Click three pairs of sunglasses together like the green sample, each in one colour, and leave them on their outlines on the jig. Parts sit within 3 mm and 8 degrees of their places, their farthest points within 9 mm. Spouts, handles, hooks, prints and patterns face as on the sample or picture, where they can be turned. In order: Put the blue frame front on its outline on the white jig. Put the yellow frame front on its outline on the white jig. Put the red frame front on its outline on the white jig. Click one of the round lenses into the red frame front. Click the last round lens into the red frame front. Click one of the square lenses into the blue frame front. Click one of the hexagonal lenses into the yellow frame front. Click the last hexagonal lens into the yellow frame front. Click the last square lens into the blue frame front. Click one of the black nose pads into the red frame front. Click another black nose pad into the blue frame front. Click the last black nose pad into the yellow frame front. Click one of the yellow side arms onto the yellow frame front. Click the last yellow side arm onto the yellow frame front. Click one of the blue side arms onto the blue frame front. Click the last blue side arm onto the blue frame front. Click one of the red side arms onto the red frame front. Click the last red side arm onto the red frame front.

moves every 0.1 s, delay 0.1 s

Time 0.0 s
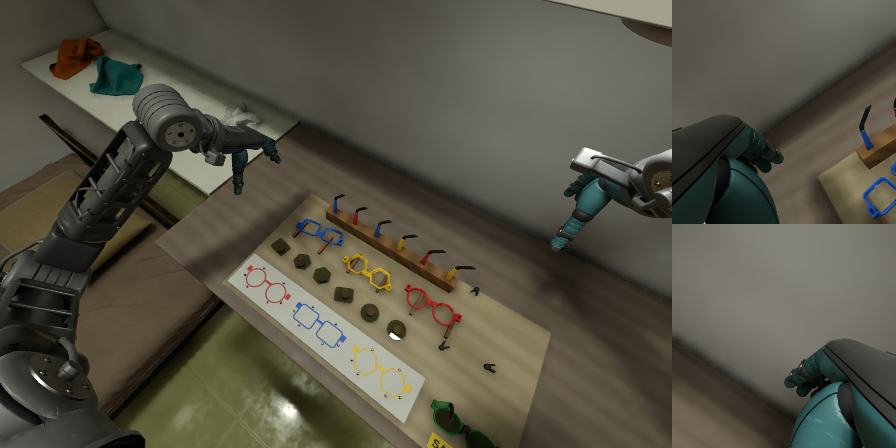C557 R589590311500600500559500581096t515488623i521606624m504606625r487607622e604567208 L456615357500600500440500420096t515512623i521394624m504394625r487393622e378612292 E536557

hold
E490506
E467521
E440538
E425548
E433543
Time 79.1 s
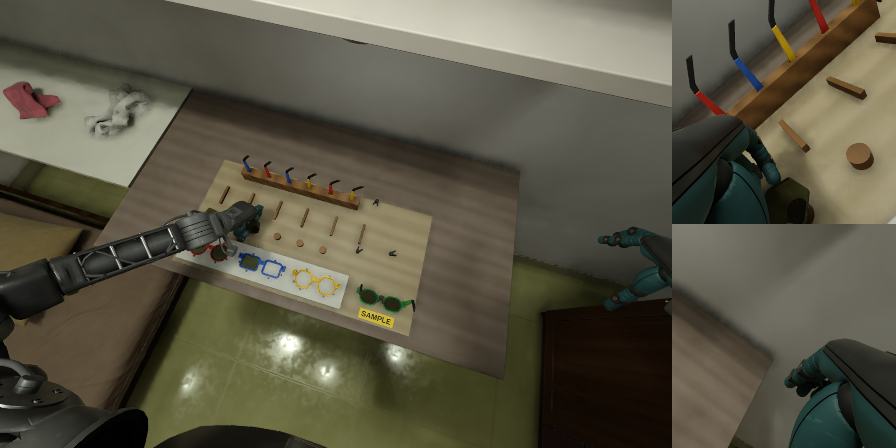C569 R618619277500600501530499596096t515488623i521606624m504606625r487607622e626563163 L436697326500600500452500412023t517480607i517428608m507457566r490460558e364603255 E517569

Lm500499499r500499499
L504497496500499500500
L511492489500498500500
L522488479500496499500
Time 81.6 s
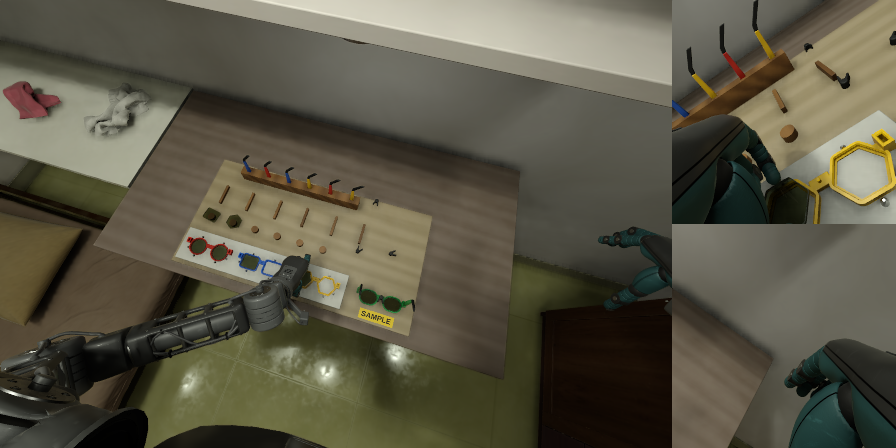C569 R618619277500600500530499596096t515488623i521606624m504606625r487607622e626563163 L476697287505600499471501404023t517480607i517428608m507456564r490458557e381630235 E517569

L500505500
L500504500t501497499i500504499
Lt500499500i500501500
Lt500501500i500499500
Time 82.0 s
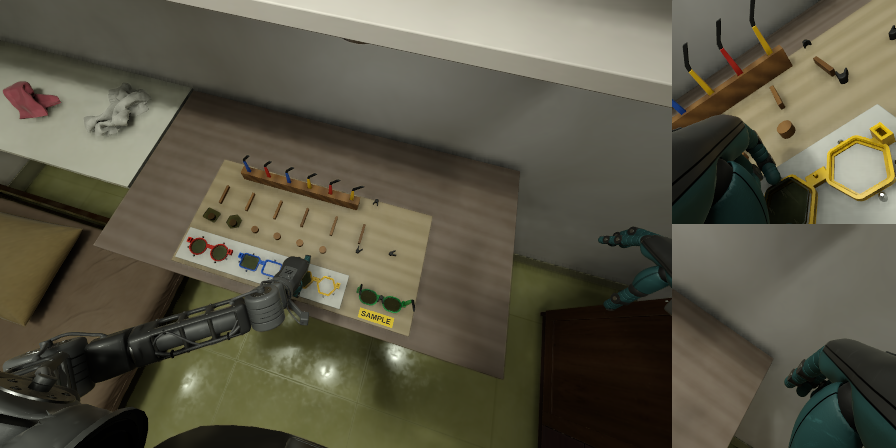C569 R618619277500600500530499596096t515488623i521606624m504606625r487607622e626563163 L476699287505600499471501404023t517480607i517428608m507456564r490458557e381630235 E517569

Lt499503500i500497500
Lt499505501i500495500
Lt499504501
hold
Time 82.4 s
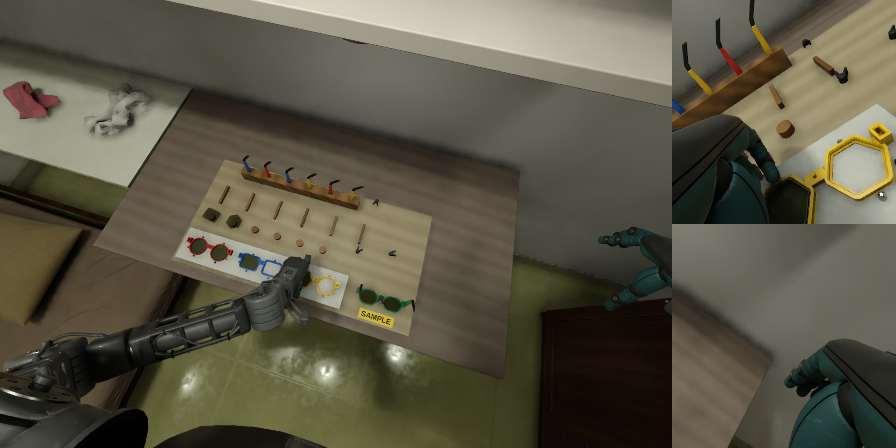C569 R618619277500600500530499596096t515488623i521606624m504606625r487607622e626563163 L476699287505600499471501404028t516483607i517424608m507456564r490458557e381630235 E517569

Lt499502500
Lt499502500
L500500500
L500499500t501496499i500506499m500501510r500502509
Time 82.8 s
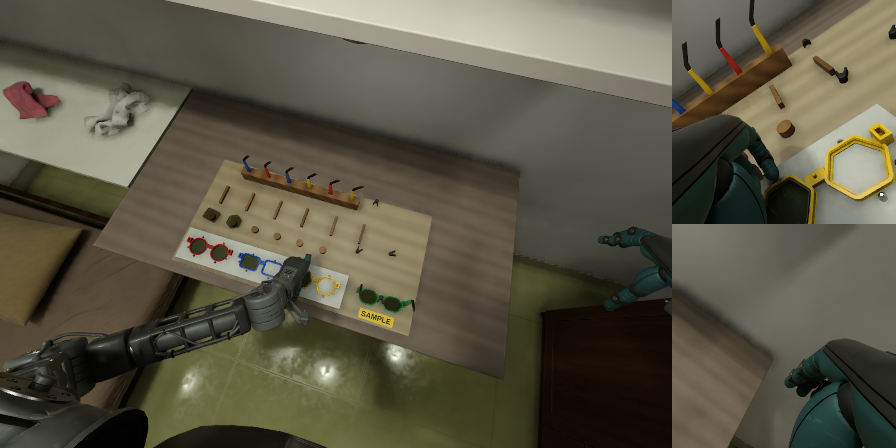C569 R618619277500600500530499596096t515488623i521606624m504606625r487607622e626563163 L476699287505600499471501404031t515485607i517423608m507456564r490458557e381630235 E517569

L500498500500500502500t502488499i501512500
L500498500500500504500i501512500
L500498500501500504500t501490500i500505500
L500499500i500503500
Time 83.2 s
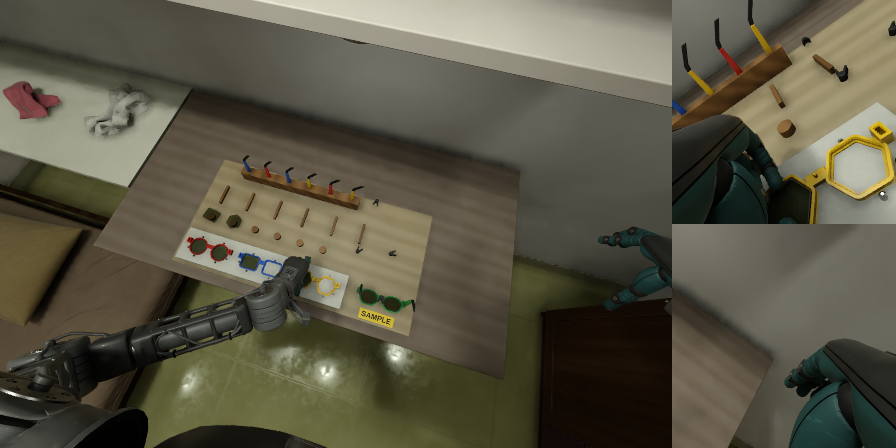C569 R618619277500600500530499596096t515488623i521606624m504606625r487607622e626563163 L476698287501600499471500404014t517475606i518434608m507457574r490460566e382631235 E517569

Lt500499500i500501500
Lt500505499i501505499m500500499r500500499
Lt500502500i500501500m500499500r500499500
L500501500t500499499i500501499
